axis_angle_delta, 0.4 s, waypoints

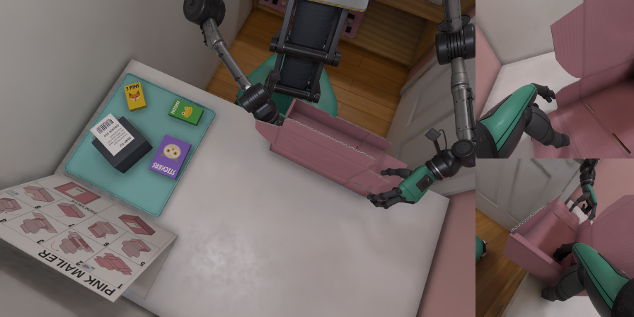R 497 -1 816, 1 0 -100, 17 98 0, 71, tips 15 8 126, 24 94 125, 6 93 124, -9 40 61, -21 40 55. L 576 300 838, -1 -50 -87, -95 27 -14, 80, tips 14 1 125, 23 -94 126, 6 -94 125, -10 -40 66, -21 -39 59. Base. Camera 852 -42 1696, -27 -8 -96, -27 96 -1

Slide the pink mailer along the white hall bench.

right position: -0.3 -6.4 -1.1; rotation: -0.92 0.29 0.27 2.7; gripper: 8.0; thumb: 0.0 -0.8 -0.1; index: 0.0 0.1 0.0; middle: 0.0 0.1 0.1; ring: -0.1 0.0 0.6; little: 0.0 0.0 0.4
left position: 0.2 -3.7 0.1; rotation: -0.01 -0.02 -1.00 1.0; gripper: 8.0; thumb: 0.0 0.0 0.0; index: 0.1 -0.1 0.0; middle: 0.0 0.0 0.0; ring: 0.0 0.0 0.0; little: -0.1 0.0 0.0
base: 0.0 0.0 0.0
